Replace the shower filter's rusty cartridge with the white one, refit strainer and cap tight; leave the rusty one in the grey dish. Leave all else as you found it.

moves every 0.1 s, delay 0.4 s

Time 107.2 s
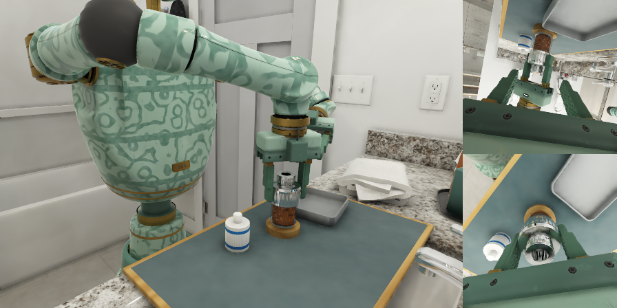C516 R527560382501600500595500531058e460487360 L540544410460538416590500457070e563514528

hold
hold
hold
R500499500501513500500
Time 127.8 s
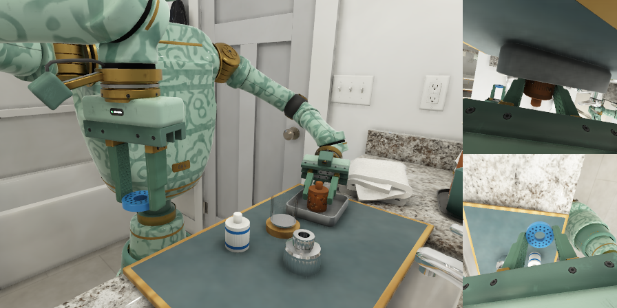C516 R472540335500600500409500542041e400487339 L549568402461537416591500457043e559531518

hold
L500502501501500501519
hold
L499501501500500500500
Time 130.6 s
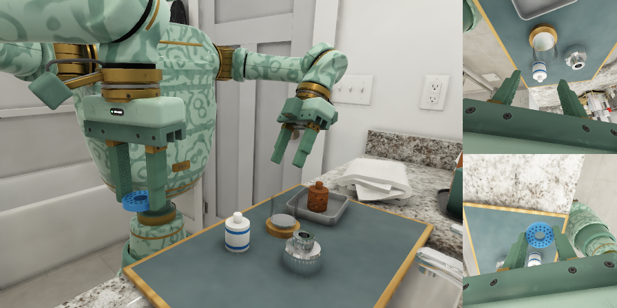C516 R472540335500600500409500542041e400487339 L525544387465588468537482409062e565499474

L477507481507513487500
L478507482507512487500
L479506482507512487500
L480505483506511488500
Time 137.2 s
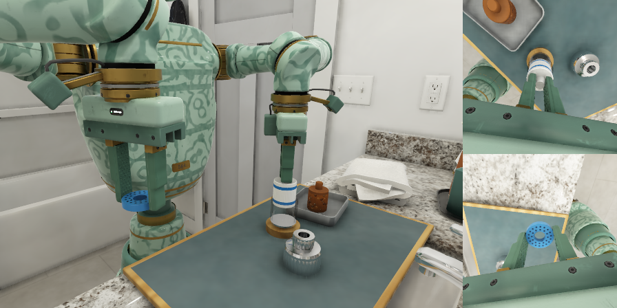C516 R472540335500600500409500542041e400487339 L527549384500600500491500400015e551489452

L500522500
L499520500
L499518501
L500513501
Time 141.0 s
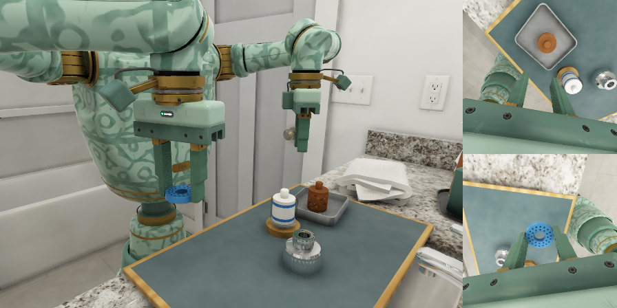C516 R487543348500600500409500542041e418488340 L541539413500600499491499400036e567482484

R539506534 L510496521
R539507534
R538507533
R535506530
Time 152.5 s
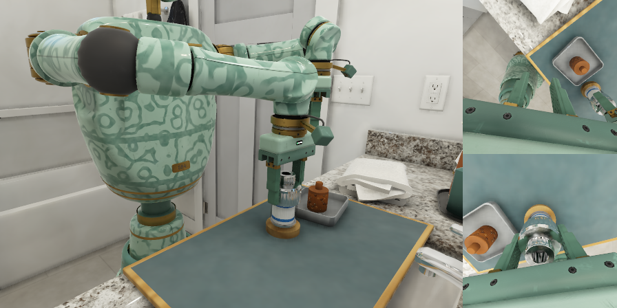C516 R527560382500600500412500452058e459498359 L552535435500600500491500400036e569481506

R500501501501555500500
R500501500501555500500e498517502
R500501500500555500500
R500501501500552500500
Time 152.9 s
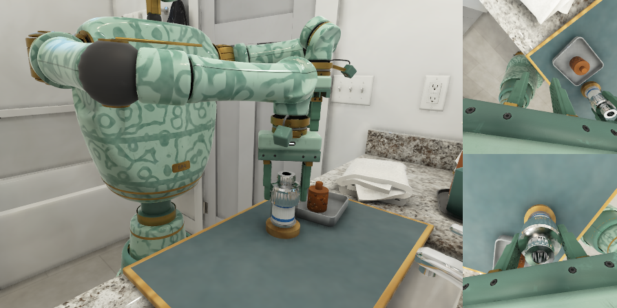C516 R527560382500600499404500529058e459502359 L552535436500600500491500400036e569481506

R500501501500534499500
hold
hold
R501501500501500500500
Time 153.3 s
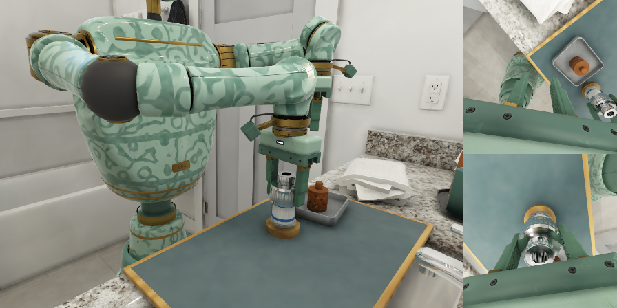C516 R527560382500600499445500583058e459507360 L552535436500600500491500400036e569481506

hold
hold
R500501501500500499515
hold
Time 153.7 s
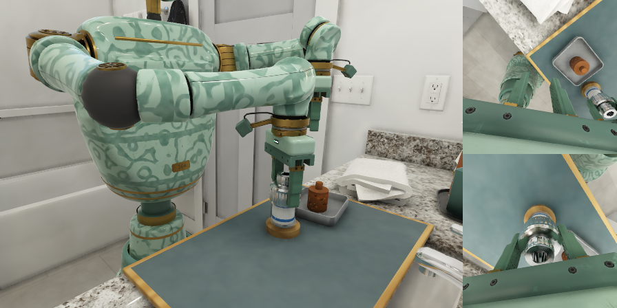C516 R527561382500600499472501596058e459509360 L552535435500600500491500400036e569481506

hold
hold
R499499500500497500500
R500500500500479500500
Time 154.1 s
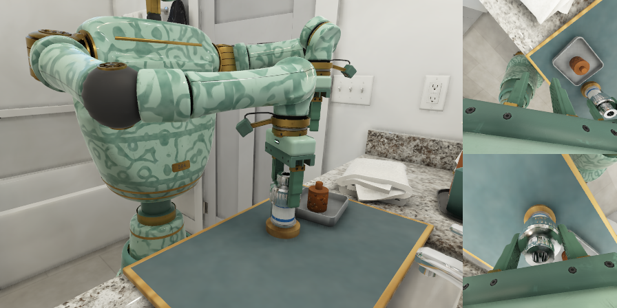C516 R527561383500600499472501596073e459509360 L552535435500600500491500400036e569481506

R500500500500459500500
R500499500500448500500
R499499500500446500500
R499499500500446500500
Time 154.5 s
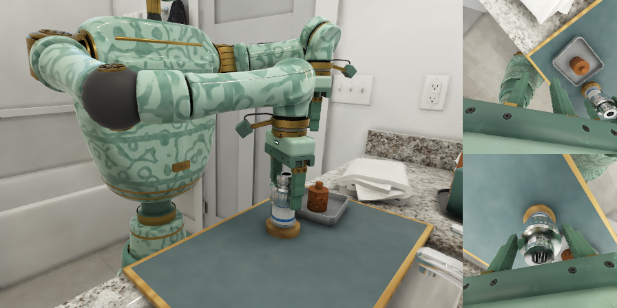C516 R527561383500600500467500594073e458508360 L552535436500600500491500400036e569481506

R499500501500447500500
R499500501500447500500
R500499501500447500500
R500499500500446500500
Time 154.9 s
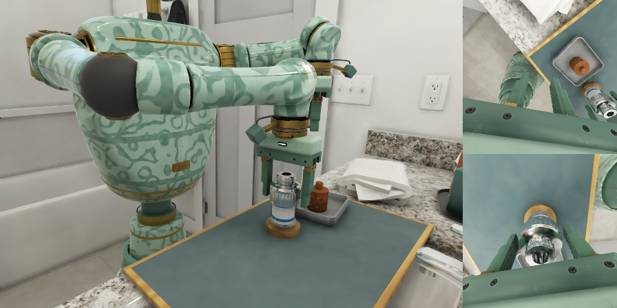C516 R527561382500600500412500547073e459503359 L552535435500600500491500400036e569481506

R500500500500446500500
R499500500500447500500
R499499500500447500500
R499499500500446500500
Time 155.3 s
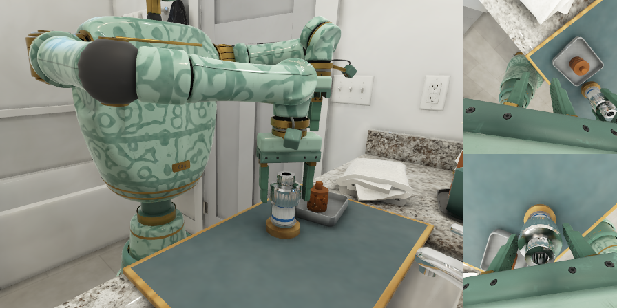C516 R527561383500600500404500472073e459498359 L552535435500600500491500400036e569481506

R499500500500446500500
R500500500501447500500e500496500
R500499501501447500500
R499500501500446500500
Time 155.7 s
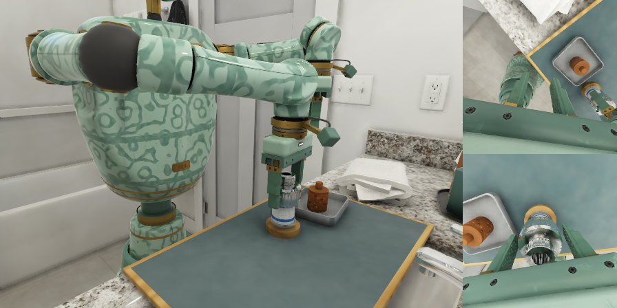C516 R527561382500600500452500412073e460494359 L552535435500600500491500400036e569481506

R499499500500446499500
R500499500500447499500
R500500500500447500500
R500500500500446500500
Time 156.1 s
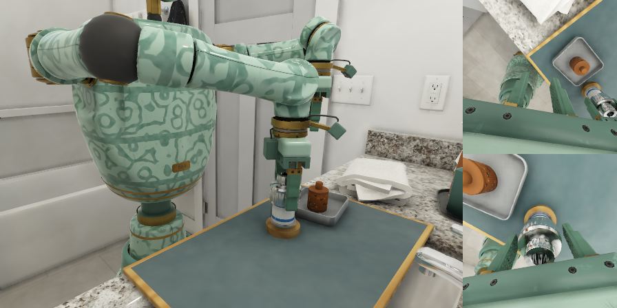C516 R527561383500600500528500404073e460492360 L552535435500600500491500400036e569481506

R499499501501446500500
R499500501500446500500
R499500500500447500500
R500499500500447500500
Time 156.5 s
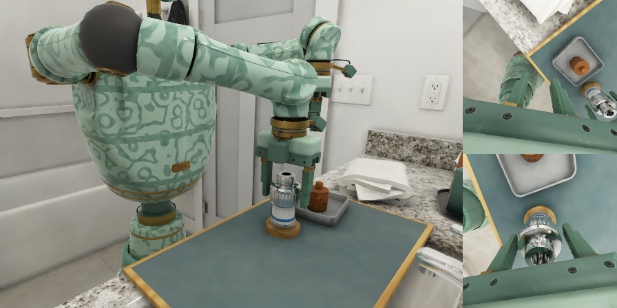C516 R527561382500600500587500451073e461489360 L552535435500600500491500400036e569481506

R500499500500450500500
R500499501500468500500
R499500500500488500500
hold
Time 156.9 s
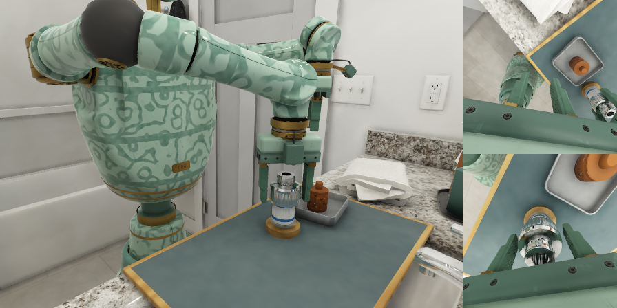C516 R527561382500600500596500527073e461486361 L552535436500600500491500400036e569481506

hold
R500499500500500500460
R500499500500500500460
R499499501500500500460
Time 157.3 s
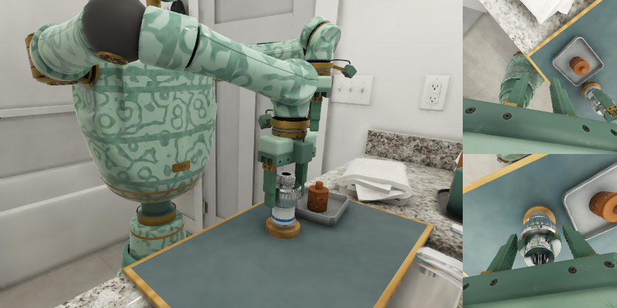C516 R527561383500600500579500561073e461486361 L552535436500600500491500400036e569481506

R499499500500500500490
R499499500500504500490
R499499500500523500490
R499500501500543500500
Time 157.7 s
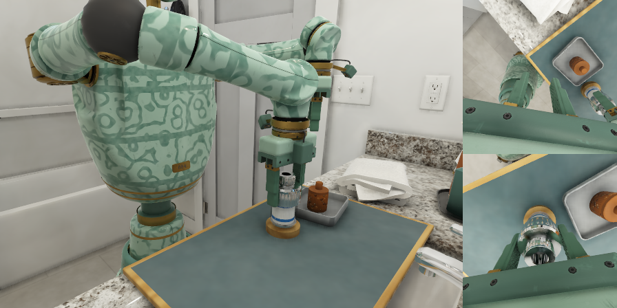C516 R527561382500600500579500561058e461486361 L552535435500600500491500400036e569481506

R500500501500552500500e498507498
R500500501500554500500
R500500501500555500500
R500500501500555500500
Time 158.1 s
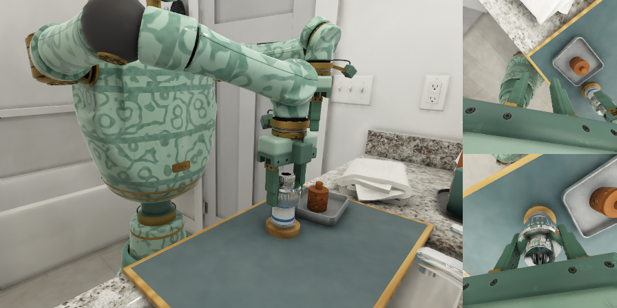C516 R527561382500600500591500542058e461486361 L552535435500600500491500400036e569481506

R500499501500555500500
R500499501500556500500
R500499501500556500500
R500499501500555500500e498510498
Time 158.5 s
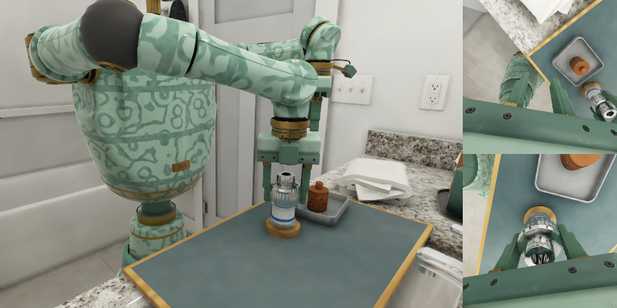C516 R527561382500600500594500466058e461489360 L552535435500600500491500400036e569481506

R500499501500555500500
R500499501500555500500
R500499501501555500500
R500499501500555500500
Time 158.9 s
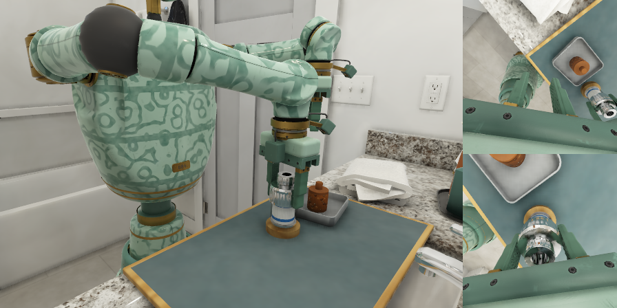C516 R527561382500600499540499408058e460492360 L552535435500600500491500400036e569481506

R500499501500555500500
R500499501500556499500
R500499501501556499500
R500499501501555499500
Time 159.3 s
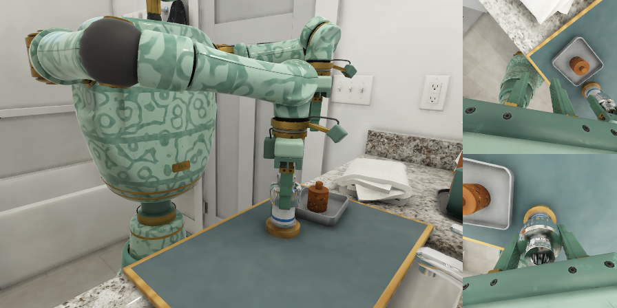C516 R527561382500600500462499407058e460495359 L552535435500600500491500400036e569481506

R500499501500555500500
R500499501500555500500
R500499501501555500500e499515501
R500499501501555499500
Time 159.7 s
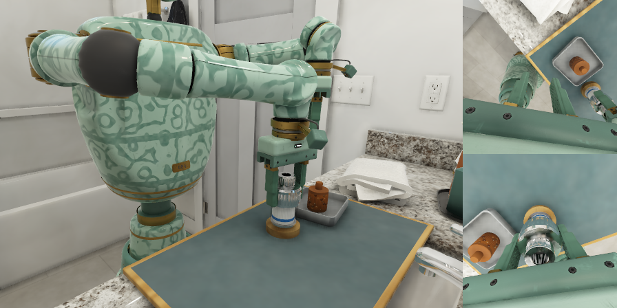C516 R527562382500600500407500464058e459499359 L552535435500600500491500400036e569481506

R500499501500555499500
R500499501500551499500
R501498501501533500500
hold
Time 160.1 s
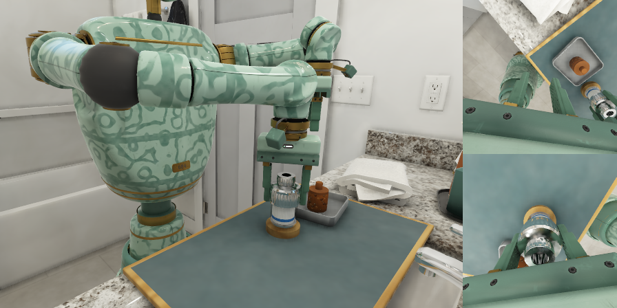C516 R527562382499600500409500542058e459504359 L552535435500600500491500400036e569481506

hold
R500498501
R500498501500500499515
hold
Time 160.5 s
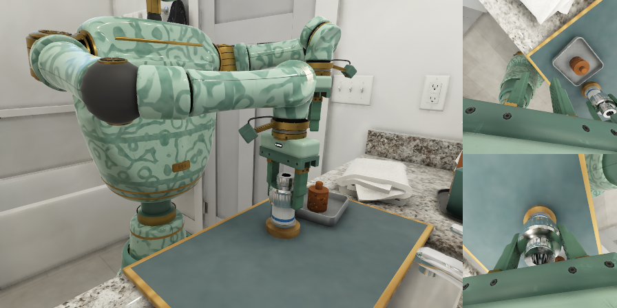C516 R527562382499600500448500586058e459507360 L552535435500600500491500400036e569481506

hold
hold
R500500500500496500500
R500500500500477500500
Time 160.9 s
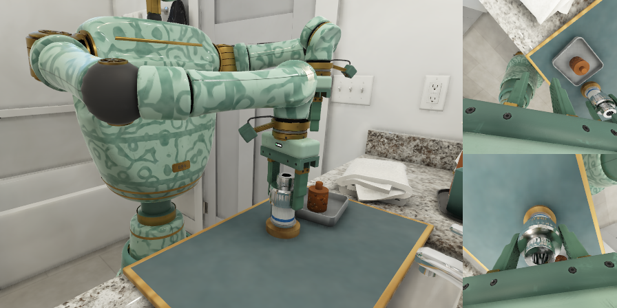C516 R527561383500600500449500586073e459507360 L552535435500600500491500400036e569481506

R499500500500457500500
R499500500500447500500
R499500500500445500500
R500499500500445500500
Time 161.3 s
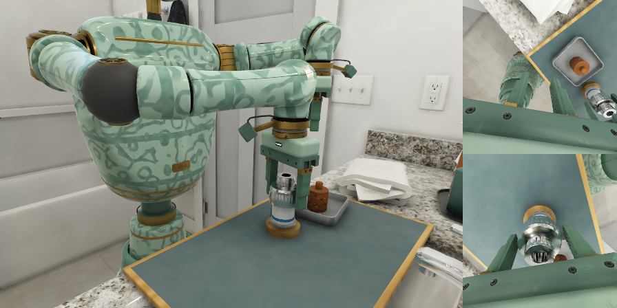C516 R527562383500600500444500583073e459506360 L552535435500600500491500400036e569481506

R499499501500445500500
R499499501500445500500
R499499500500445500500
R500500500501445500500
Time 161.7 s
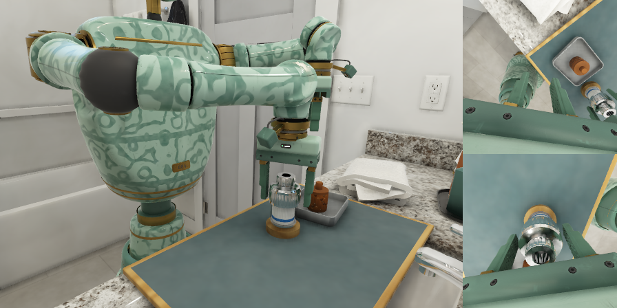C516 R527562382500600500402500521073e459501359 L552535435500600500491500400036e569481506

R500500500501445500500
R500500501500445500500
R499499501500446499500
R499499500500445500500e500495500
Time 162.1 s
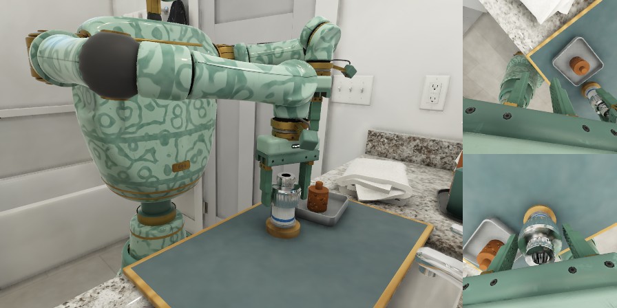C516 R527561382500600500417500444073e460497359 L552535435500600500491500400036e569481506

R499499499500445500500
R499500500500445500500
R500500501501445500500
R500499501501444500500
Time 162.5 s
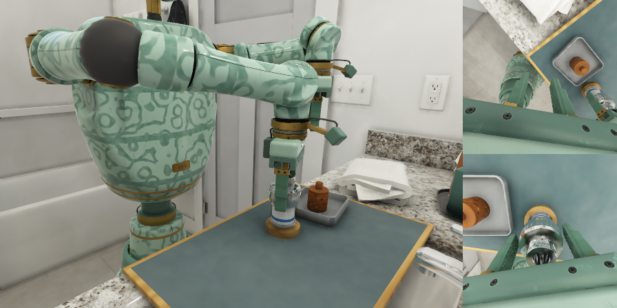C516 R527562383500600500482500402073e460494359 L552535436500600500491500400036e569481506

R500499500500445500500
R499500500500445499500
R499499501500445499500
R499499500500445500500
